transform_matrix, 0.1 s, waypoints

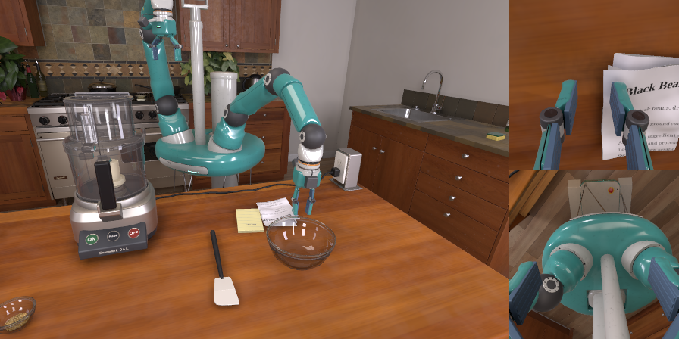R 301 41 452, 0 0 -100, 0 -100 0, 96. L 399 626 42, 3 -4 -100, 59 -80 5, 32. Camera 1192 840 493, -84 -40 -37, -44 90 3
right matrix: 1.000 0.000 -0.001 0.301 0.000 -1.000 0.000 0.041 -0.001 0.000 -1.000 0.452; gripper: 0.096
left matrix: 0.804 0.593 0.031 0.399 0.594 -0.804 -0.035 0.626 0.004 0.047 -0.999 0.042; gripper: 0.032

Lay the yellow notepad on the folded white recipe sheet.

right matrix: 1.000 0.000 0.000 0.301 0.000 -1.000 0.000 0.041 0.000 0.000 -1.000 0.452
left matrix: 0.805 0.593 0.029 0.406 0.594 -0.804 -0.035 0.613 0.003 0.045 -0.999 0.032; gripper: 0.027
